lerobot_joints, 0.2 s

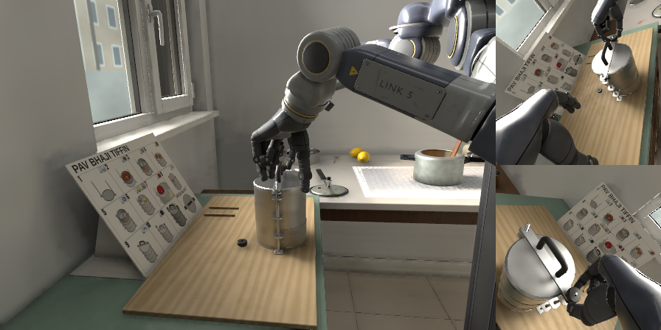R joints 43 89 -110 119 41 -55 71, 435 -80 188, 3 1 -100, 91 41 3, 11, tips 14 28 125, 16 63 125, 6 45 70, -10 41 63, -22 41 56. L joints 82 62 -78 118 79 -77 -15, 401 233 247, 0 0 -100, -71 70 0, 84, tips 15 3 124, 23 -96 125, 7 -97 126, -10 -40 66, -21 -39 60. Torso joints 634. Base. Camera 354 830 429, 18 -95 -25, -98 -18 -5
{"right_j1.pos": 42.5, "right_j2.pos": 89.3, "right_j3.pos": -109.9, "right_j4.pos": 118.7, "right_j5.pos": 41.3, "right_j6.pos": -54.6, "right_j7.pos": 71.0, "right_grip.pos": 12, "right_thumb_x.pos": 13.6, "right_thumb_y.pos": 27.5, "right_thumb_z.pos": 125.1, "right_index_x.pos": 15.6, "right_index_y.pos": 63.1, "right_index_z.pos": 125.3, "right_middle_x.pos": 6.3, "right_middle_y.pos": 44.7, "right_middle_z.pos": 69.8, "right_ring_x.pos": -9.8, "right_ring_y.pos": 40.7, "right_ring_z.pos": 62.7, "right_little_x.pos": -21.6, "right_little_y.pos": 40.7, "right_little_z.pos": 55.7, "left_j1.pos": 82.0, "left_j2.pos": 62.3, "left_j3.pos": -77.5, "left_j4.pos": 118.3, "left_j5.pos": 79.3, "left_j6.pos": -76.8, "left_j7.pos": -14.7, "left_grip.pos": 87, "left_thumb_x.pos": 15.2, "left_thumb_y.pos": 2.6, "left_thumb_z.pos": 124.2, "left_index_x.pos": 23.5, "left_index_y.pos": -95.8, "left_index_z.pos": 125.5, "left_middle_x.pos": 6.6, "left_middle_y.pos": -96.6, "left_middle_z.pos": 125.8, "left_ring_x.pos": -9.7, "left_ring_y.pos": -40.4, "left_ring_z.pos": 66.2, "left_little_x.pos": -20.9, "left_little_y.pos": -38.8, "left_little_z.pos": 60.0, "t1.pos": 634.1, "forward.pos": 0.0, "left.pos": 0.0, "turn_left.pos": 0.0}

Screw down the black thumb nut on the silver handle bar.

{"right_j1.pos": 42.4, "right_j2.pos": 89.3, "right_j3.pos": -109.8, "right_j4.pos": 118.7, "right_j5.pos": 41.3, "right_j6.pos": -54.7, "right_j7.pos": 71.1, "right_grip.pos": 18, "right_thumb_x.pos": 14.0, "right_thumb_y.pos": 23.9, "right_thumb_z.pos": 125.1, "right_index_x.pos": 16.6, "right_index_y.pos": 68.1, "right_index_z.pos": 125.3, "right_middle_x.pos": 6.3, "right_middle_y.pos": 44.6, "right_middle_z.pos": 69.0, "right_ring_x.pos": -9.8, "right_ring_y.pos": 40.7, "right_ring_z.pos": 62.9, "right_little_x.pos": -21.4, "right_little_y.pos": 40.7, "right_little_z.pos": 55.6, "left_j1.pos": 82.0, "left_j2.pos": 62.3, "left_j3.pos": -77.5, "left_j4.pos": 118.3, "left_j5.pos": 79.2, "left_j6.pos": -76.8, "left_j7.pos": -14.7, "left_grip.pos": 87, "left_thumb_x.pos": 15.3, "left_thumb_y.pos": 3.3, "left_thumb_z.pos": 124.2, "left_index_x.pos": 23.5, "left_index_y.pos": -95.7, "left_index_z.pos": 125.5, "left_middle_x.pos": 6.6, "left_middle_y.pos": -96.4, "left_middle_z.pos": 125.8, "left_ring_x.pos": -9.7, "left_ring_y.pos": -40.4, "left_ring_z.pos": 65.3, "left_little_x.pos": -20.7, "left_little_y.pos": -38.7, "left_little_z.pos": 60.1, "t1.pos": 634.1, "forward.pos": 0.0, "left.pos": 0.1, "turn_left.pos": 0.0}
